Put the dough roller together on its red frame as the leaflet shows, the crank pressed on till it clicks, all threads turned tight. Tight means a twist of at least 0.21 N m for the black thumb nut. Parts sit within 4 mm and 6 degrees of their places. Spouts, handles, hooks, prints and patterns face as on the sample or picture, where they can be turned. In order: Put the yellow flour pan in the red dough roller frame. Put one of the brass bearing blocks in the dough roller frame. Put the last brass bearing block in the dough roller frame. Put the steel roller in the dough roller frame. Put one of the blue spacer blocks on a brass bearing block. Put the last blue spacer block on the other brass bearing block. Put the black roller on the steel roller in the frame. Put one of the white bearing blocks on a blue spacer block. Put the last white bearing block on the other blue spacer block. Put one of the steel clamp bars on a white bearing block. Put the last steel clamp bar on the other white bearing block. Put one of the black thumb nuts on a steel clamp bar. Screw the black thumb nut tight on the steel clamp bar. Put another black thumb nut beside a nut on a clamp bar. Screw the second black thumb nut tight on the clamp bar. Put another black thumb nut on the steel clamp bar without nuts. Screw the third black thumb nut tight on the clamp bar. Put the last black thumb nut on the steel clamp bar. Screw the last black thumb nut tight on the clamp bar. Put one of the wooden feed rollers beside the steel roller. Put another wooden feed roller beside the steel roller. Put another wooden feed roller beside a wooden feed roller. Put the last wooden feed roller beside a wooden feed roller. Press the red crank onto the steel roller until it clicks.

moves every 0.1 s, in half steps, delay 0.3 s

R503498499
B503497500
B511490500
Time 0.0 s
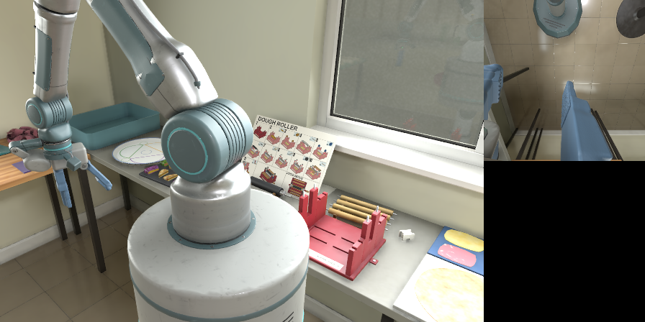C526 R387635464500600500416500447090e429488440

B522481500
B531472500
B538465500
B543461500
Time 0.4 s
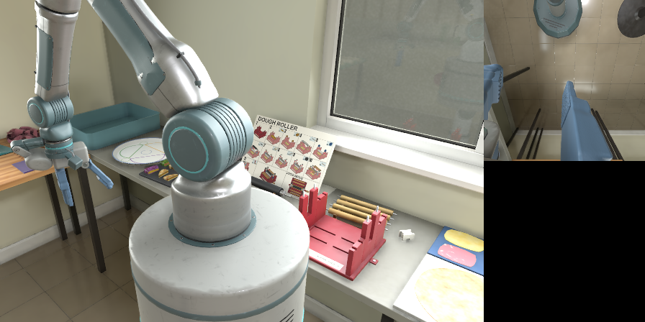C526 R388635468500600501416500446090e430488443

B545459499
B543461499
B538465500
B531472500
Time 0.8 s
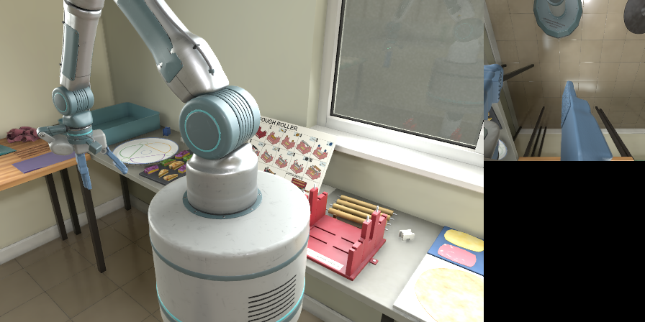C526 R392636492500600500415500447090e433489464

B522480500
B511489500
hold
hold
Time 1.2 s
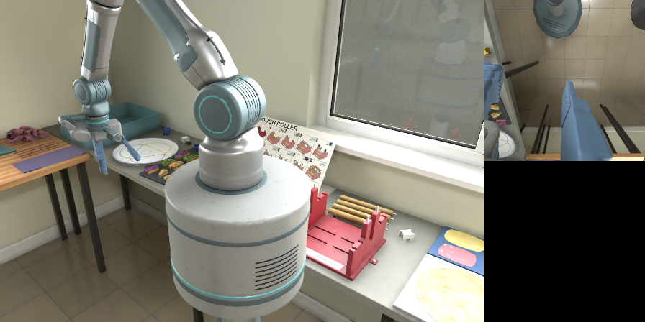C526 R395636511500600500415500447090e437488486

hold
hold
hold
hold
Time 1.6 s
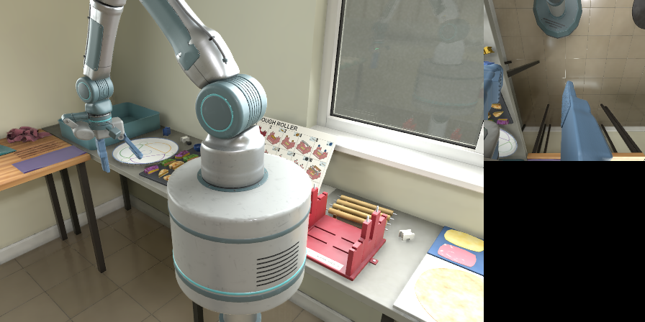C526 R396635513500600500415500447090e438488490

hold
R504498500
R510498506
R520496517500498500500
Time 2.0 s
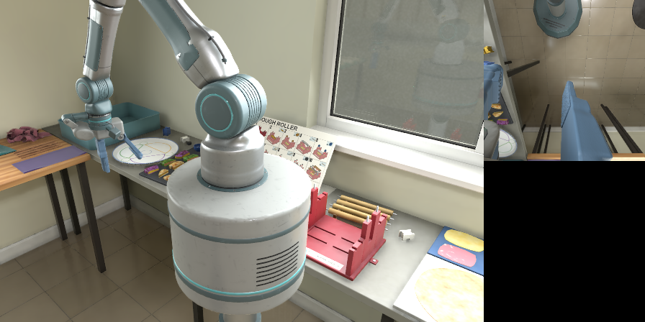C526 R396636514500600500415500447090e438488490

R536496533500496500500
R551496547500494500500
R563496561500492500500
R571496570500490500500
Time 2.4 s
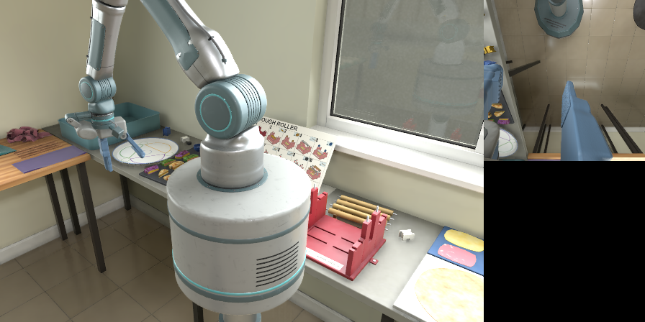C526 R398635517500600500416500446090e439488491

R575496574500490500500
R574496574501490498477
R574494574501490498500
R575494572501490498500
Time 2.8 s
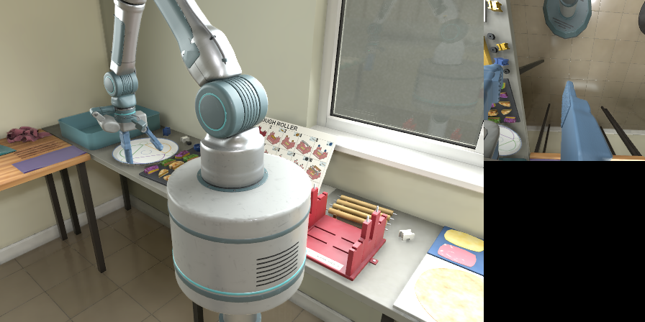C526 R410635529500600500419499441090e446487499

R576496575501490498500
R575496575503490500500
R574496574501490499500
R574496573501490499500
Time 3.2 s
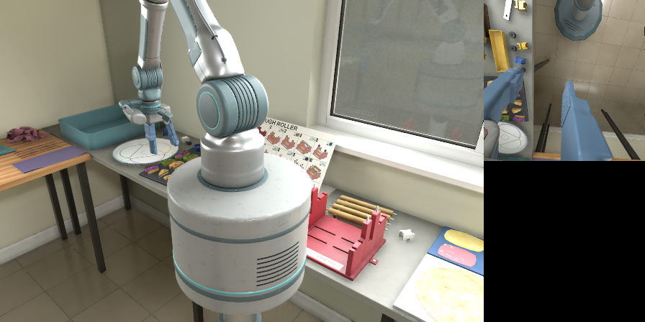C526 R428634548500600499425499434067e456487508

R572496575501490499500
R572496575501490499500
R574496573501492499500
R572496572501492499500
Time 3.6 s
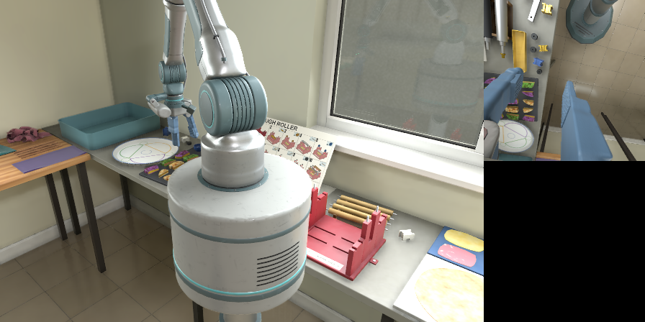C526 R444634564499600500430499429067e466489517

R571494573501490499500
R570496571502490499500
R563496562502492499500
R551496551502494499500
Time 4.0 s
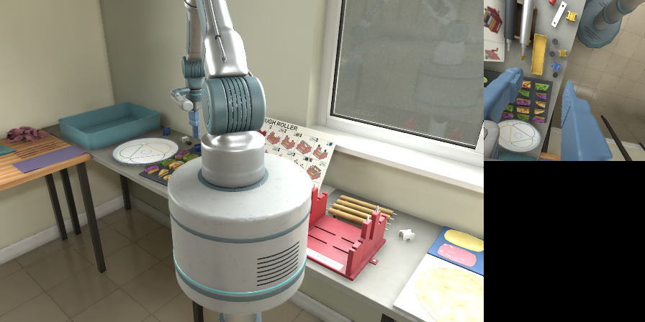C526 R460634581500600499435499424067e475493524

R533496532502496499500
R518496517502496499500
R508496507
R504496505
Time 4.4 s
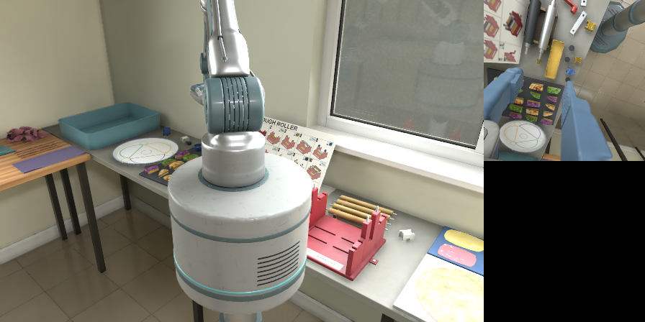C526 R473633595500600500439499420067e483497531

hold
R500498497
hold
hold
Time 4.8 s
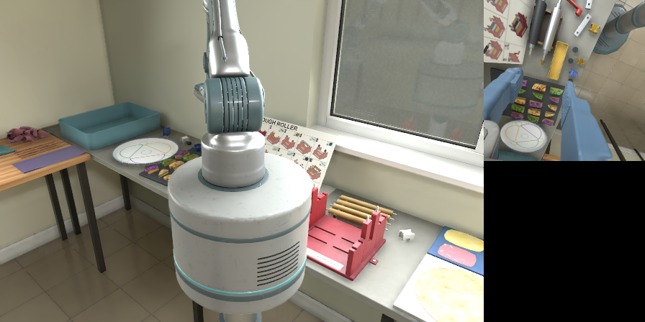C526 R475633597500600500441500419067e485498532

hold
hold
R499496496
R498494494
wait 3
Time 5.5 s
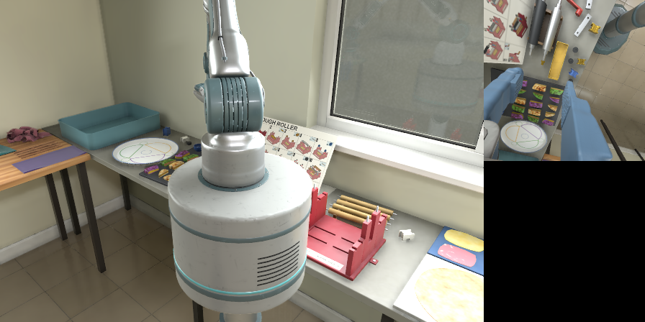C526 R475633597500600500441500420067e485498532

R500500497
R500506497e500512503
R499514496e500522503
R499524496e500532503
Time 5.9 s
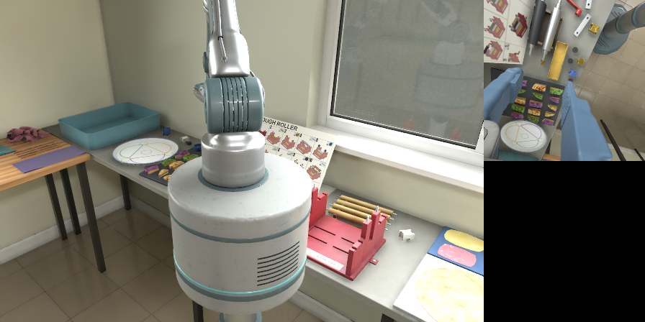C526 R475633596500600500441500420067e485498532

R499532498e500540503
R499540498e499548506
R499548496e499550508
R499546496e499548508
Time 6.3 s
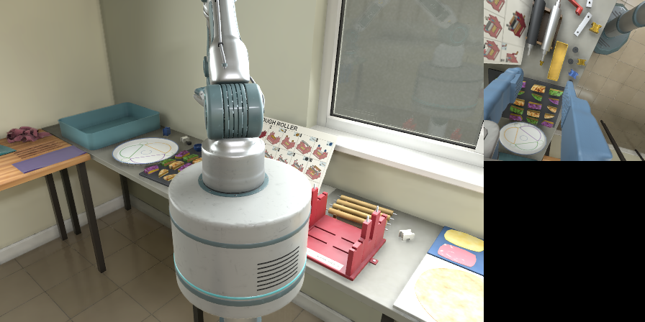C526 R475638596500600500441500420067e485502532

R499540496e499546506
R500536497e500544503
R500538497e500544503
R500536497e500544503
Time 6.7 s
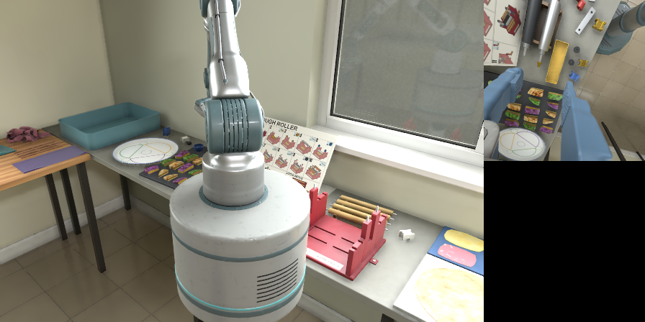C526 R475648596500600500441500420067e485511533

R498536497e500544503
R498536497e500544503
R499538496e500546503
R500540497e500548503
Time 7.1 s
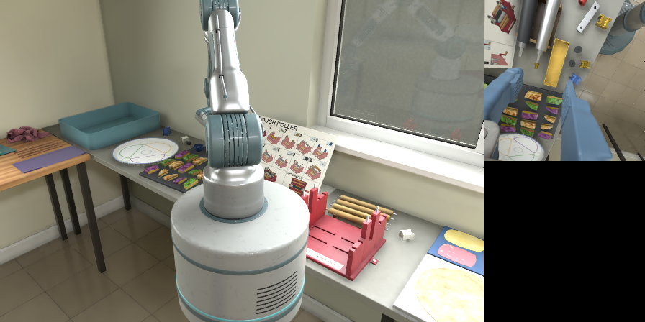C526 R475657596500600500441500420067e485520533

R500542497e500548503
R499542498e499548506
R500538497e500544503
R500536497e500544503
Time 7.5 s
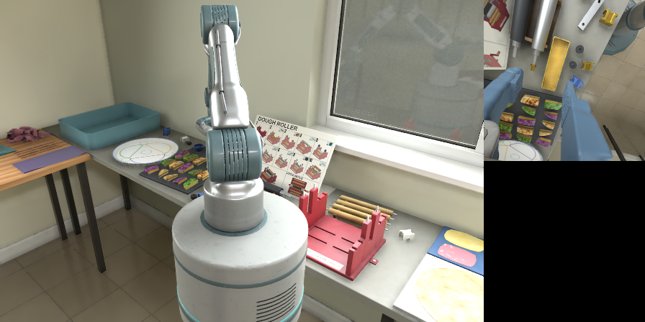C526 R475666596500600500441500420067e485530533

R499536496e500544503
R498536497e500544503
R499538498e500546503
R500538497e500546503
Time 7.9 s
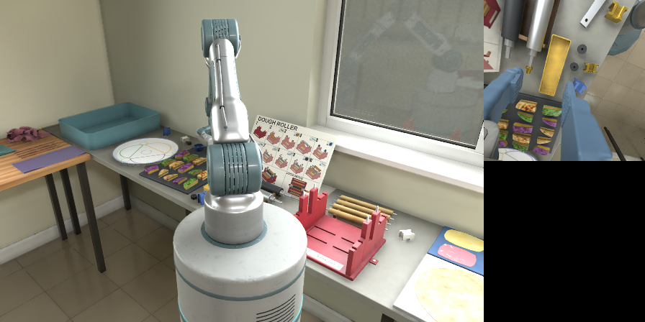C526 R475676596500600500441500420067e485539533

R500540497e500546503
R499538498e500546503
R499538498e500546503
R499532496e500542500
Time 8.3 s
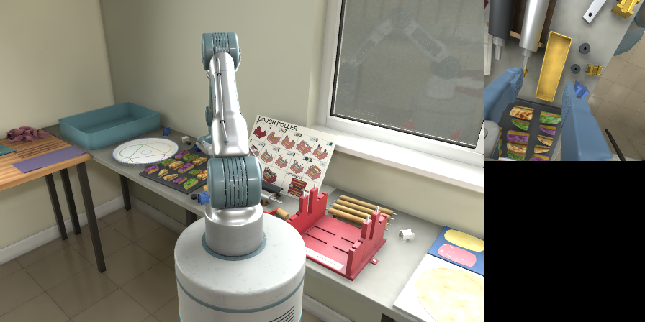C526 R475684596500600500441500420067e485548533

R499522496e500534497
R500512497e500522500
hold
hold
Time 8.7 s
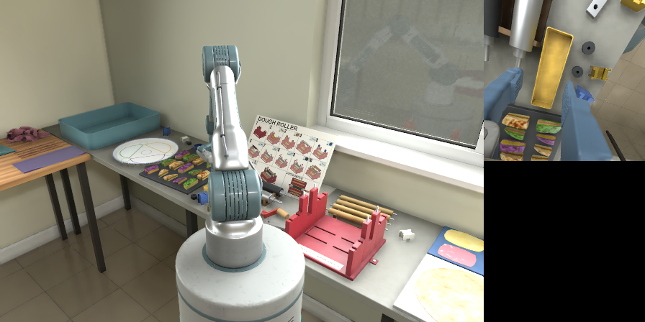C526 R475693596500600500441500420067e485557532

hold
hold
hold
R499504498
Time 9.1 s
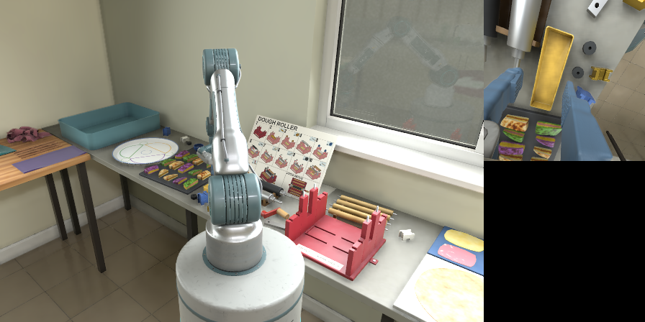C526 R475694596500600500441500420067e485559532

R500512500
R500524503500502500500
R501532504
R502540503
R501542502
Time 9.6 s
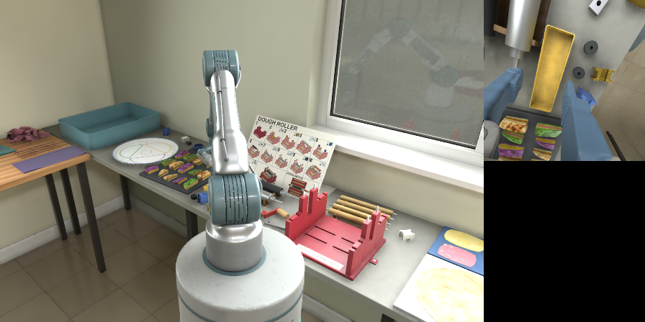C526 R475696597500600500440500420067e485560533

R501536502
R499528498
R500518497
R500510497500500500484
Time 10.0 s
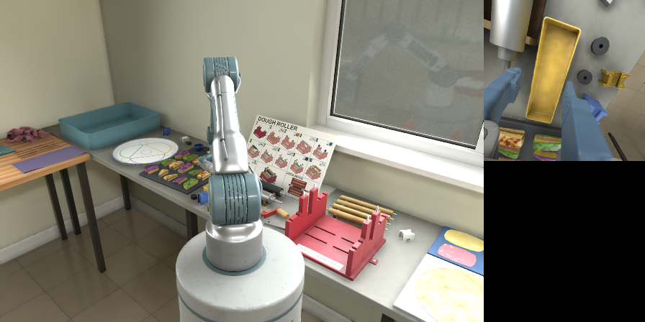C526 R475705598500600500440500420067e484566537

R502502499
R500498500
hold
hold
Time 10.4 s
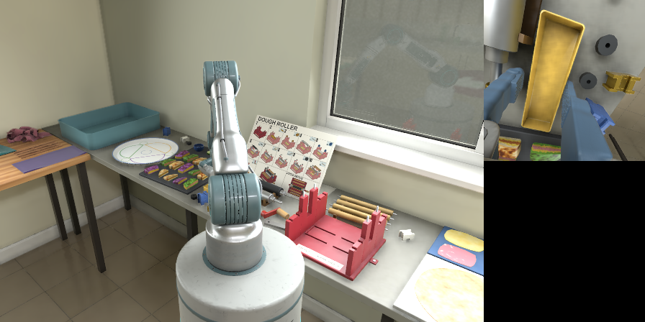C526 R475709598500600500440500420059e484569540

R500498497
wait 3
R499488498
R499476498
R500454497
R500432497
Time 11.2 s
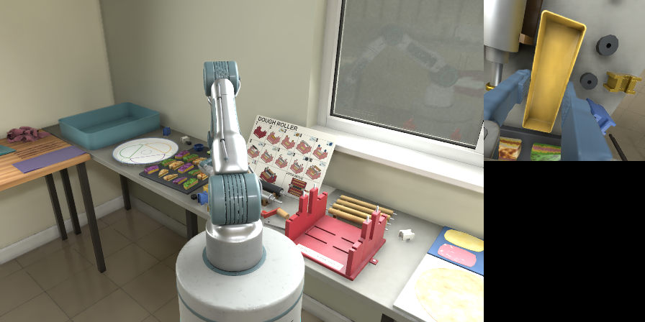C526 R475709598500600500440500420055e484569540

R502410496
R504398495
R513396488500502500500
R525402476
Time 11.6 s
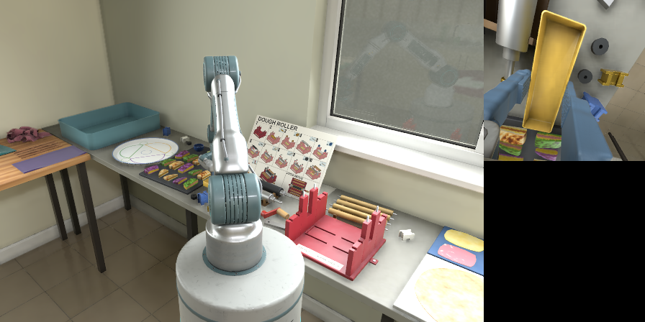C526 R475700598500600500440500420055e485564536

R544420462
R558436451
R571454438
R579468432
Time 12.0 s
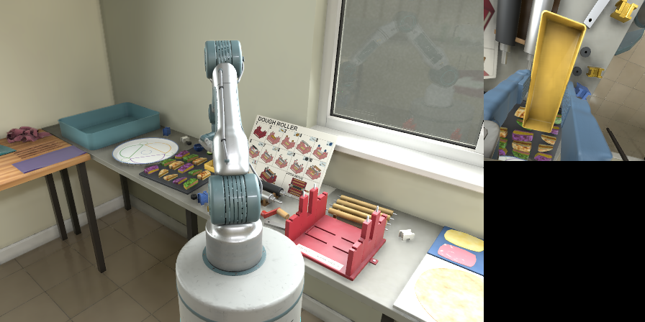C526 R478681597500600500439500421055e488551524

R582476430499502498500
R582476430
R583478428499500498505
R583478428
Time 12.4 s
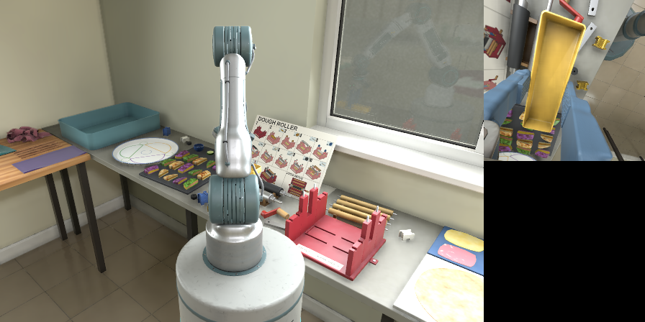C526 R494668584499600501439500421056e495541512

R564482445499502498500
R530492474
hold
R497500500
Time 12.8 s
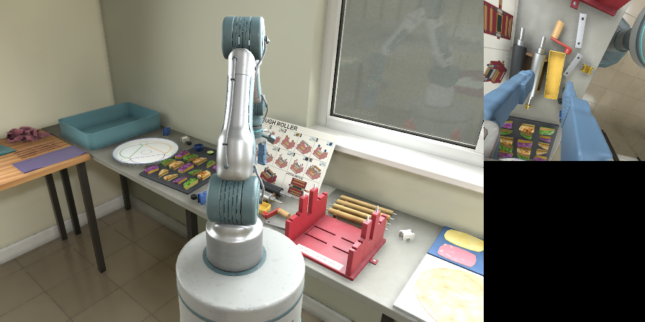C526 R512664569499600501438500421051e502534499

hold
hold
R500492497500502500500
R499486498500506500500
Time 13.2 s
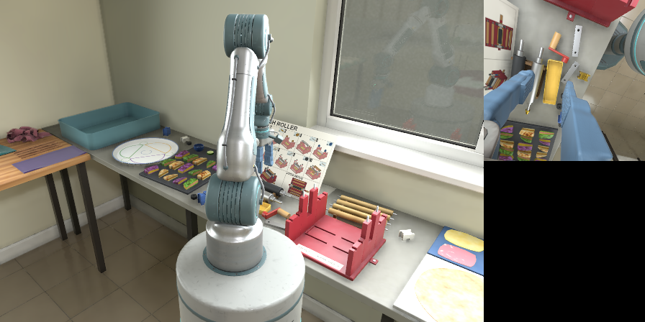C526 R516663566500600500438500422051e504533497

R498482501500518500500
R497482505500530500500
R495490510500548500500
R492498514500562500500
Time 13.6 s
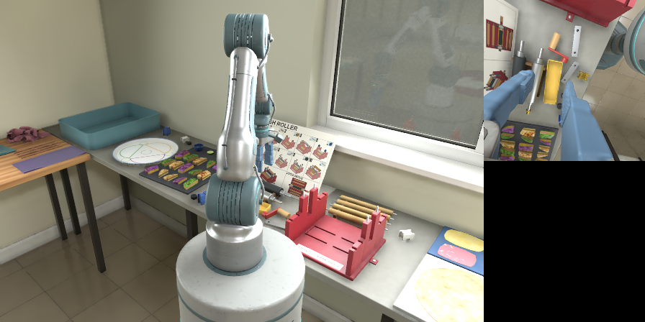C526 R516662566500600500436500423051e503533497

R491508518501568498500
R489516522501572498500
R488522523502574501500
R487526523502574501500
